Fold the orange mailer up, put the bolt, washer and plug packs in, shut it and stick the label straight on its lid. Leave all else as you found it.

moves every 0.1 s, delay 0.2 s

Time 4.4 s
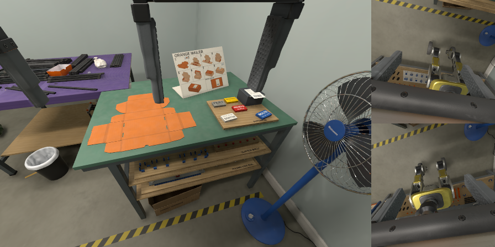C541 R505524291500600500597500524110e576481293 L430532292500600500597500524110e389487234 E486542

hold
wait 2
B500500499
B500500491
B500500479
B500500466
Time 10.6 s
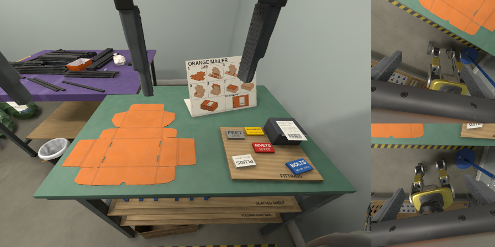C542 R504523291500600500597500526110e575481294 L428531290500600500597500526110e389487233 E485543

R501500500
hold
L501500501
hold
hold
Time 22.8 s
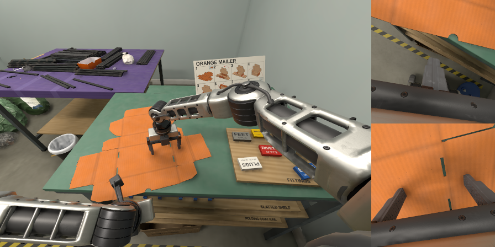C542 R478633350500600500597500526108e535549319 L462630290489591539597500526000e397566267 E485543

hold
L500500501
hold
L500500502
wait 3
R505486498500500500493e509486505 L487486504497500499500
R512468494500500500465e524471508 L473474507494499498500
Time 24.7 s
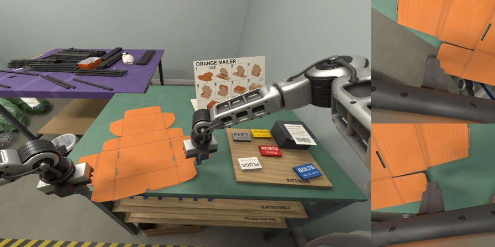C542 R513628328499600501597500526000e574536319 L415628301500600502595499531000e376545245 E485543

R497509499e493503502 L504509501
R496505499e495504501 L504505501500501501500
R494502499 L505502501500502501500
L507501501500502500500
R506502498 L516501501500502500500
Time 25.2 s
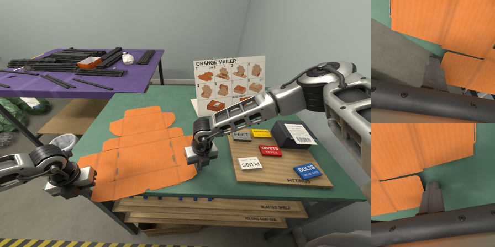C542 R513634327501600500597499526000e572539320 L415634302500600500596500529000e378549248 E485543

R520502499 L525500501500502500500
R529502499 L533499500
R529502499 L533499500
R522502498 L525500500
R514502499 L516500500
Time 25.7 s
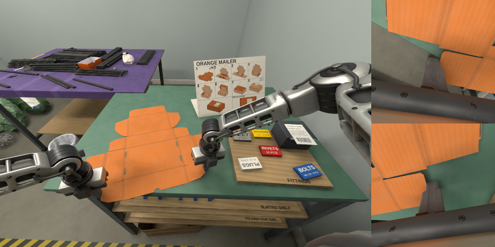C542 R521634327500600500597500526000e578539318 L425635302499600500597501526000e380550252 E485543

R509500500 L506498500
R507497502500500500510 L501495499
R498483505 L502483497502500500500
R485471509500500500524 L508473495504500501500e494486496
R467476515 L522478493509500502500
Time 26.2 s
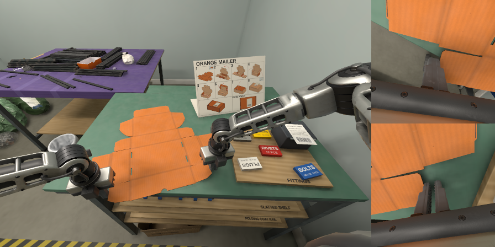C543 R527633327500600500597500526010e585538315 L429633301499600500597501526000e382551255 E485543

R449489519500500501527 L539490489512501502500
R439499522 L550500487514502501500
R501503501499500500500 L498503503499500499500
hold
hold
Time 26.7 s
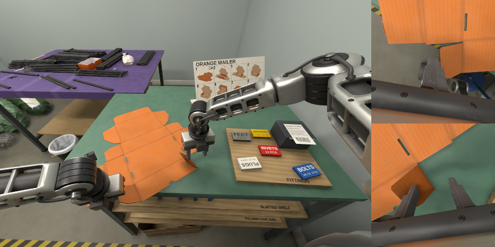C542 R510624336501600500596499526057e572535320 L443625295494598517597502526000e383549257 E485543

hold
hold
R500500501500500500483
hold
hold
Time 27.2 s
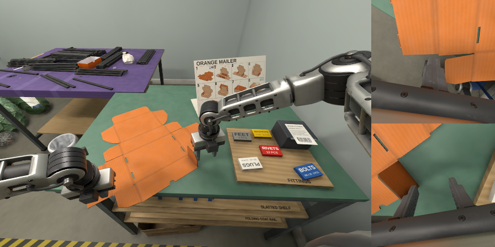C543 R520623334503600500597497525057e579533317 L434624298493599511596504528000e381547254 E485543

hold
hold
hold
hold
hold
R510500509499496504511
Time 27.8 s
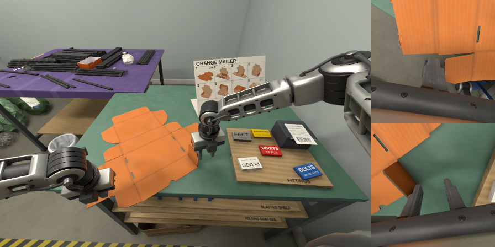C542 R520623334503600500597497525040e579533318 L434624298493599511596504528000e381547254 E485543

R519498518497491508506
R520494522495489511500
R513489520494488513500
R503481515493488515500
R492477511492488517500
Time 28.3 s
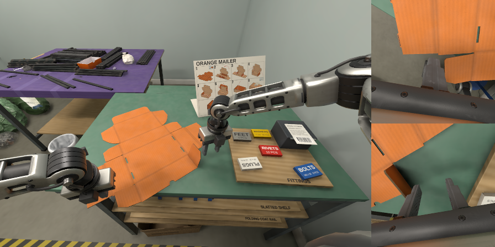C543 R525622340493600496593508535046e586534314 L434624298493599511596504528000e380547254 E485543

R480482505492489517500
R472490501493491515500
R480496499496494509500
R492499499499498504500
R499500500500500501500
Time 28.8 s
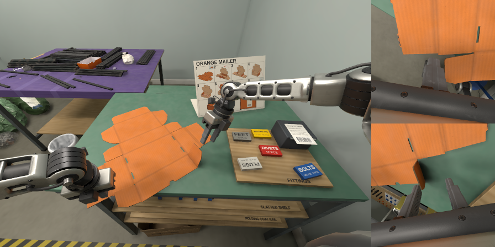C543 R520613345467592479578539549046e589538313 L434624298493599511596504528000e381547254 E485543

hold
hold
R488514491500500499494e492501504
R477526482501500498482
R477531483
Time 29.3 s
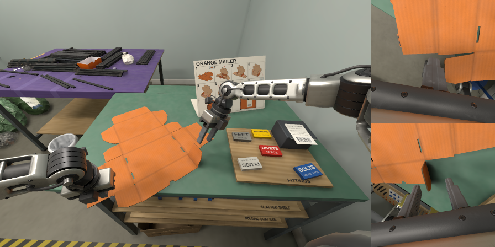C543 R518613345465591477575542550046e588539313 L434624298493599511596504528000e381547254 E485543

R485528490501500500486
R494520496500500500500
R498509498
R499502500
hold
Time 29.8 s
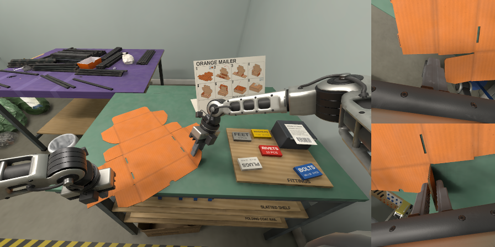C543 R509626339466591478576540551014e581544316 L434624298493599511596504528000e381547254 E485543

R500500500500500500486
hold
R500500499
R501500494501504499500
R502500486501508499500
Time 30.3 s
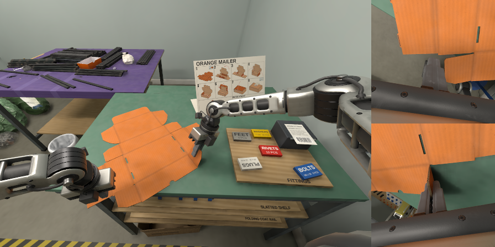C543 R509627338466591478576540551002e581544316 L434624298493599511596504528000e381547254 E485543

R502500479502511498500
R502500475502513496500
R501500473501514495500
R500501475501513496500e502489500
R499500482501510497500
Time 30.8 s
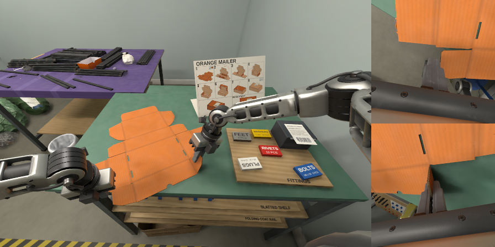C542 R509627331467593486585536539002e586541314 L434624298493599511596504528000e381547254 E485543

R499500488500507498500
R499500494500504499500
hold
hold
hold
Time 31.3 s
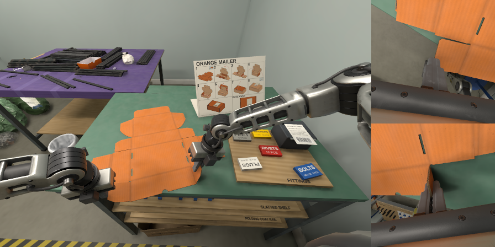C542 R509627322470595492592531525002e586538314 L434624298493599511596504528000e381547254 E485543

L511500521498500499526
L523500542497501498540
L528500551496501498540
R500500500 L528500550497501498540
L527500549497501498539
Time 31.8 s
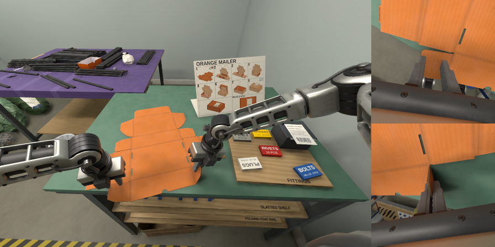C543 R509627322470595492592531524002e586538314 L440624309495600508596503527039e386548262 E485543

L527501549497500498535
L526502548497500497500
L524504543497501498506
L516514530
L508523517500500499500
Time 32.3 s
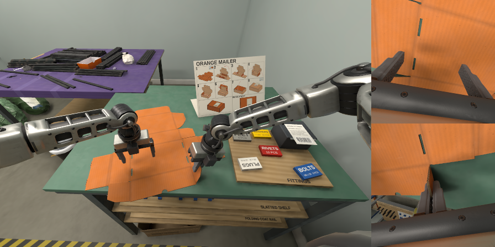C543 R509627322470595492592531524002e586538314 L454625335499600501596501526108e407551281 E485543

L502523507
R500500500500500500514 L500516502
L499512500
R499499500500500500527 L499510500
R495493500501500502500 L499513500
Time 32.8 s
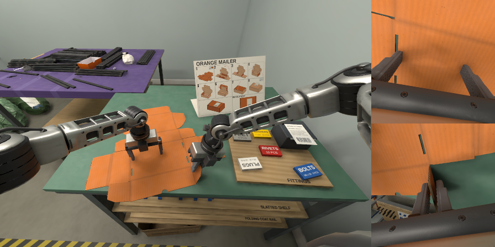C542 R509627322470595492592531525016e586538314 L458634342500600500597500526108e420556286 E485543

R488486500502501503522 L499516500
R478482497503501500500
R469484494502500496500
R466496493501500496500
R468509494500500497500
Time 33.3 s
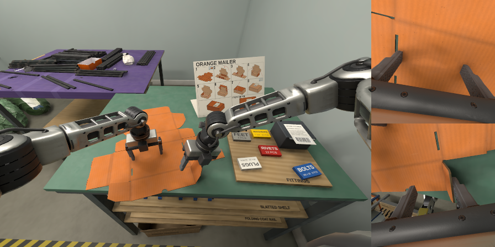C542 R502621321469595496592531525062e584536316 L458634343500600500597500526108e420557286 E485543

R474520495500500499500e471512508
R480524497499500502500e479515504
R489523499499500503500e488512502
R496517500499500502500e497511500
R499509501e502507499
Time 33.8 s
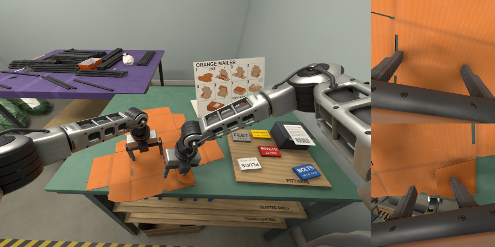C542 R488628317471596496592529525062e568540322 L458635343500600500597500526108e420557286 E485543

R502502503500500500497e503501499
R512488512502500497500e507485500
R523473523503501494488e516475498
R531473535504501491500e517476496 Le503506499
R533485544504500490484e512482497
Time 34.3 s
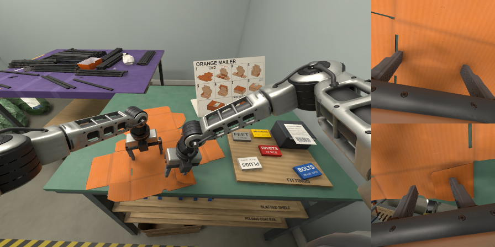C542 R491625320473596499593526526048e567538322 L458633343500600500597500526108e420556286 E485543

R530497550503500491500 Le503508499
R525501555503500492483
R523504556503500492500
R521504557503500493485
R519508556502500494500
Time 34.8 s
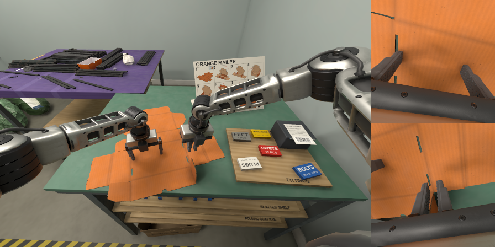C542 R507620344489599505596509526014e573533320 L458634343500600500597500526108e420557286 E485543

R516510556502500495500
R508514553
R502517549501500498500
R499515535
R499509517
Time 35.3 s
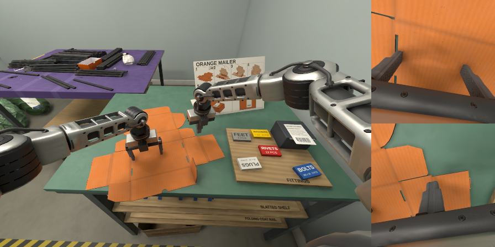C542 R515625373497600508596501526000e564539322 L458634343500600500597500526108e420557286 E485543

hold
R499502502
hold
hold
hold
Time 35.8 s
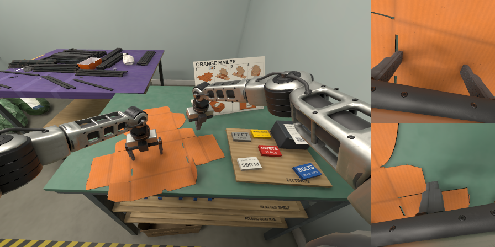C542 R515627379498600509596500526000e556545322 L458634343500600500597500526108e420557286 E485543

R499503503
R499504503
hold
hold
R499513502
R498523501
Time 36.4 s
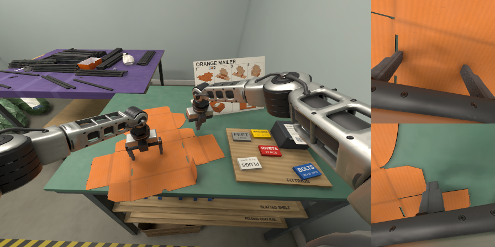C542 R515628379498600509596500526000e556545322 L458634343500600500597500526108e420557286 E485543

R496520500
R495511501
R495505501
R495502500
R494497500
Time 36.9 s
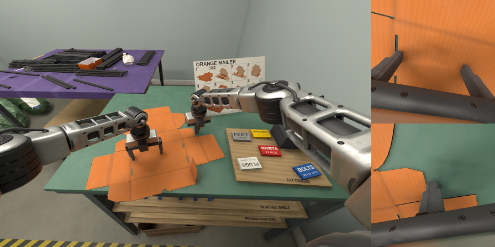C542 R513634379498600509596499526000e552549322 L458634343500600500597500526108e420557286 E485543

R495490500
R491483499
R485478498499500502500
R473476494498500507500e500482503
R461477491496500512500e499486501
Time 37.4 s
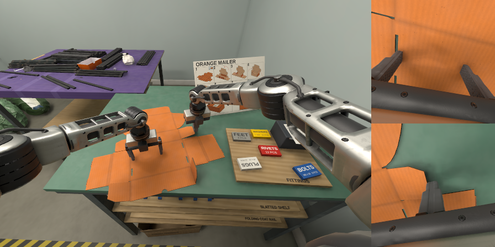C542 R512629379499600509597498526000e553546322 L458634343500600500597500526108e420557286 E485543

R451489488494499515500e491500500
R450505487493498514500e483515499
R458516491494499512500
R465525492494500511500
R476529495496500507500
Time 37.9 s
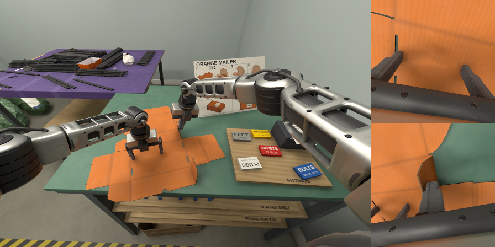C542 R491622373478598501594520526000e550543323 L458634343500600500596500526108e420557286 E485543

R487528499497500504500
R494518501
R499506501500500500500
R505493500503500498500
R511481498506501495500
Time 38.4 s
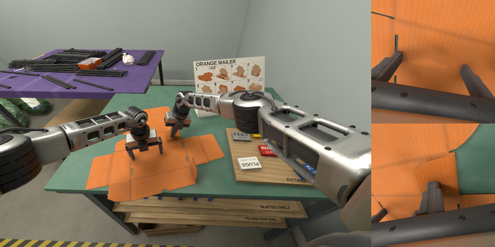C542 R483632371469595496592531525000e539555319 L458634343500600500596500526108e420557287 E485543

R518478491505501492500 L499507500
R521484482502500490525 L499494499500500500482
R515495477500500487500 L491479492
R503505475498500484540 L479466481501500499460
R492515477498499486527 L470471470502500497474
